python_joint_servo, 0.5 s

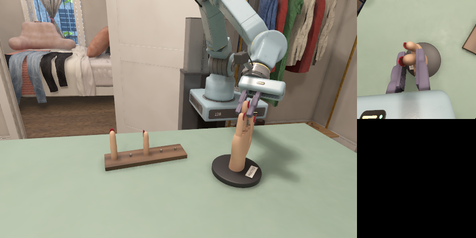R joints 48 40 54 111 97 -62 128, 612 -177 991, 49 -51 -71, -72 -70 0, 15. Torso joints 499. Camera 1066 -439 1178, -89 21 -40, 21 98 4
arm.servo_j([0.832, 0.690, 0.937, 1.946, 1.701, -1.083, 2.239])
arm.gripper.move(0.015)
torso.move(0.499)

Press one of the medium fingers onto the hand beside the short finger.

arm.servo_j([0.825, 0.719, 0.931, 1.954, 1.666, -1.100, 2.278])
arm.gripper.move(0.000)
